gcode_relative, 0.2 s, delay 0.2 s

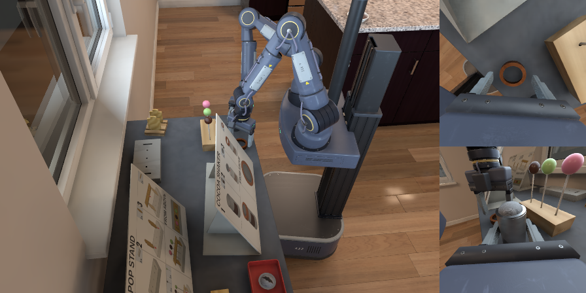R 381 24 53, 21 96 -17, 98 -22 0, 53. L 352 139 37, -1 0 -100, 87 -50 -1, 84. Base. Camera 344 1258 1058, 6 -72 -69, -100 -9 0

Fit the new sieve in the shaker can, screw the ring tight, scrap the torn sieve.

T1 G91 G1 X0.0 Y0.0 Z0.0 A0.0 B0.0 C0.0 S43.0
T2 G91 G1 X-0.3 Y0.4 Z-3.1 A0.0 B0.0 C0.0 S74.8
